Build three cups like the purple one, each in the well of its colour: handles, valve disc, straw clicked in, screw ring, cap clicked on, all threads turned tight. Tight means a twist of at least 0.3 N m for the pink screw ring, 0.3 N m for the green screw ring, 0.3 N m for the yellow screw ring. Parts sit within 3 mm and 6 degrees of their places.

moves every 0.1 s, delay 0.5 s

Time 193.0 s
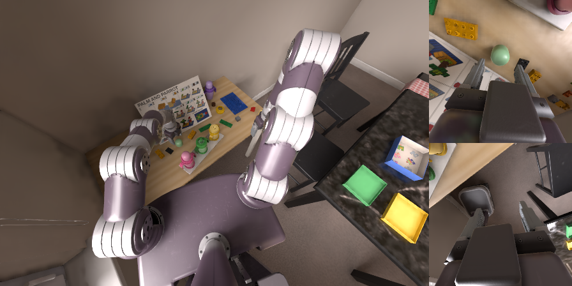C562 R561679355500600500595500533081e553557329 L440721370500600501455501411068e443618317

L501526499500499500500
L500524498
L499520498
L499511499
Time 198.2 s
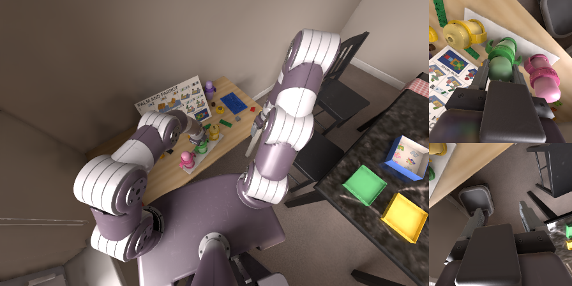C562 R561679355500600500595500533081e553557329 L481701356504597524456524413048e465590302

L500499503499500500500
L500500502494500502500
L500501501490500503500
L500501500489500503500
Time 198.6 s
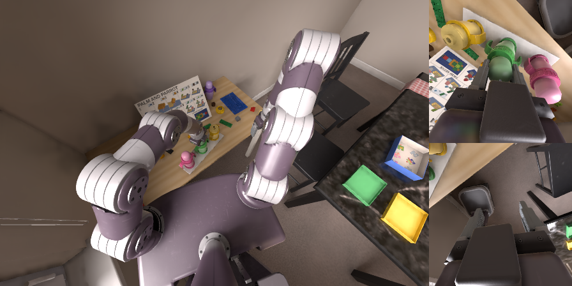C562 R561679355500600500595500533081e553557330 L481702356504597523456523413048e466591303

L500501499489500503500
L499502498491500503500
L499502497493501502500
L499500497496500501500
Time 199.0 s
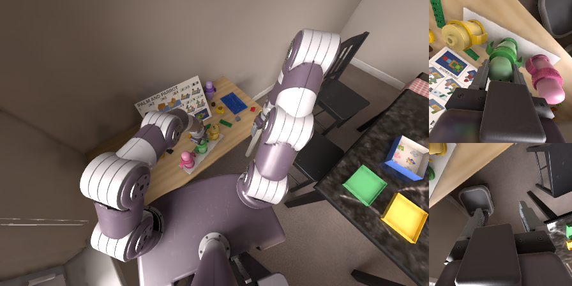C562 R561679355500600500595500533081e553557330 L482703358502598518456517412048e467594306

hold
L500499499500500500500
hold
L499500499
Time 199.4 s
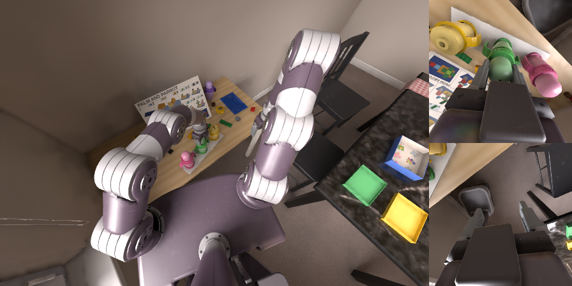C562 R561679355500600500595500533081e553557329 L482704358498600501455500411048e468598309

L499502499
L499505499
L499506499
L499506498
L499509498
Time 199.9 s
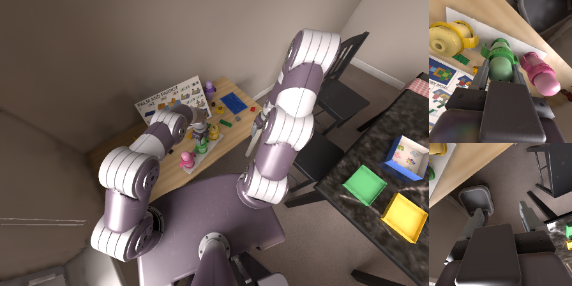C562 R561679355500600500595500533081e553557329 L482704358497600500455499411048e468598310

L499511499
hold
L498511498
hold
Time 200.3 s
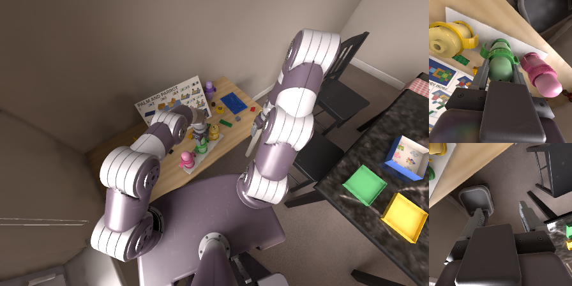C562 R561679355500600500595500533081e553557330 L482705358498600500455499411048e468600311

hold
L499504499
L499499499500500500513
L499498499
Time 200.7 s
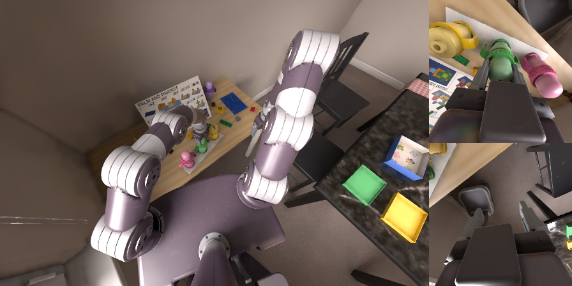C562 R561679356500600500595500533081e553557331 L482705359498600500455499411048e468600312

hold
hold
L500498498
hold
hold
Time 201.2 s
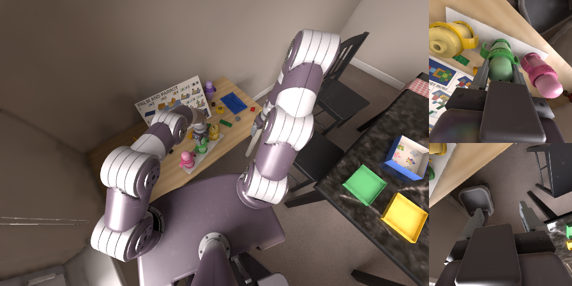C562 R561679355500600500595500533081e553557329 L482705358498600500455499411061e468599310

hold
L499486499
L499473498
L496469497
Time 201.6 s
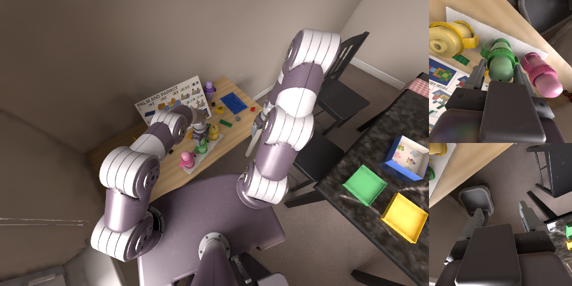C562 R561679355500600500595500533081e553557330 L482705358498600500455499411061e468599310

L491471496
L476478492500500499500
L461487487
Re500501501 L449495483e472487490
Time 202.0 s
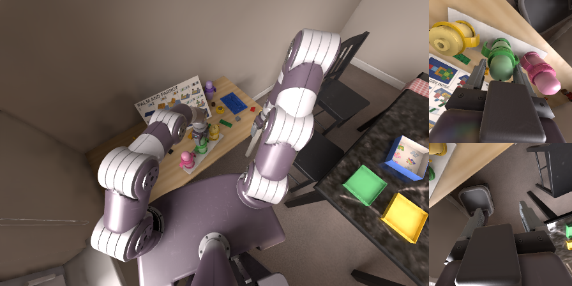C562 R561679355500600500595500533081e553557329 L482698358498600501455500411061e467595309

L443500481499500500500
L442506480
L443512480
L443518480500500500500
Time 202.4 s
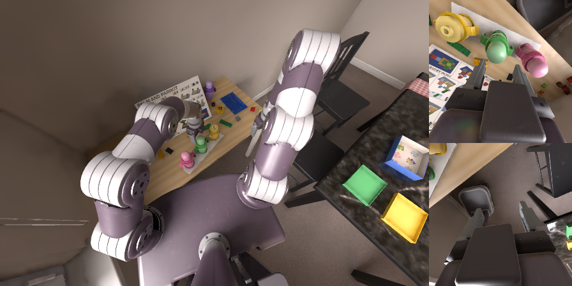C562 R561679355500600500595500533081e553557329 L470690354499600501455500411061e461585306

L444520481
L446521482500500500500
L449520482
L458517485
